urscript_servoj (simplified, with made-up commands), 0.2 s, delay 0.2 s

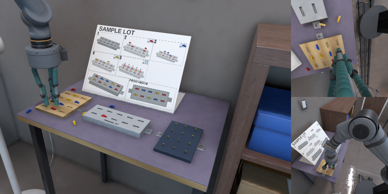R joints -21 28 45 106 -9 34 44, 576 13 48, 0 0 -100, -86 -51 0, 24. Torso joints 773. Base. Camera 88 -580 441, 81 37 -46, 43 -90 4
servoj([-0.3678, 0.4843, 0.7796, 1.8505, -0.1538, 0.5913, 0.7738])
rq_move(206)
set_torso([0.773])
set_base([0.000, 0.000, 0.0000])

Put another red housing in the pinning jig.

servoj([-0.3654, 0.4913, 0.8221, 1.8468, -0.1410, 0.5455, 0.7767])
rq_move(224)
set_base([0.000, 0.000, -0.0001])
